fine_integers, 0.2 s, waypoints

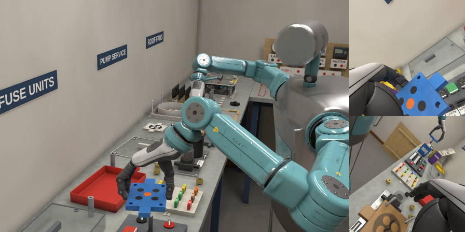R 402 -391 182, 0 2 -100, 24 97 2, 96, tips 15 -21 118, 21 113 120, 4 113 121. L 535 373 249, 0 0 -100, -100 0 0, 78, tips 15 -2 124, 24 -95 126, 7 -96 125. Base. Camera 477 1170 699, 1 -95 -32, -100 -2 4
40198,-39114,18244,3798,31176,336,9600,1494,-2119,11846,2073,11270,12004,440,11335,12084,53476,37292,24934,-22127,22221,-13,7848,1494,-204,12446,2363,-9538,12571,655,-9565,12532,0,0,0

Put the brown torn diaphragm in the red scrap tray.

40198,-39114,14744,3797,31176,336,9600,1490,-2268,11782,2099,11239,11983,439,11387,12178,53430,37289,24951,-22135,22217,-9,6358,1595,-2354,12412,2290,-8501,12674,636,-8518,12519,-6,-26,-1
